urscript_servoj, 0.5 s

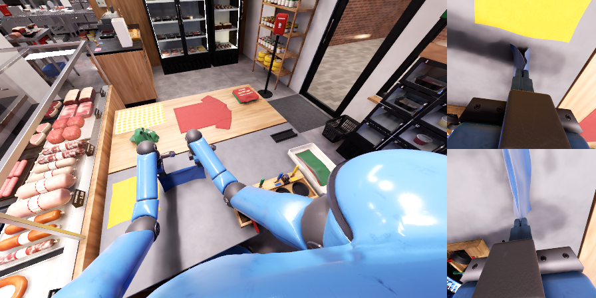R joints -15 32 74 0 -106 -73, 601 -74 122, 0 0 -100, 100 -2 0, 2. L joints -9 31 76 0 -107 98, 606 129 121, 0 0 -100, 100 -2 0, 2. Torso joints 716. Base. Camera 102 -28 838, 60 -23 -77, -36 -93 0
servoj([-0.2644, 0.5613, 1.2905, 0.0044, -1.8493, -1.2826]) # right
rq_move(249) # right
servoj([-0.1610, 0.5369, 1.3291, 0.0039, -1.8611, 1.7113]) # left
rq_move(250) # left
set_torso([0.716])
set_base([0.000, 0.000, 0.0000])

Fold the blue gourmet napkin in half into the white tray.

servoj([-0.2646, 0.5644, 1.3030, 0.0042, -1.8673, -1.2824]) # right
rq_move(254) # right
servoj([-0.1611, 0.5387, 1.3458, 0.0034, -1.8809, 1.7115]) # left
rq_move(255) # left
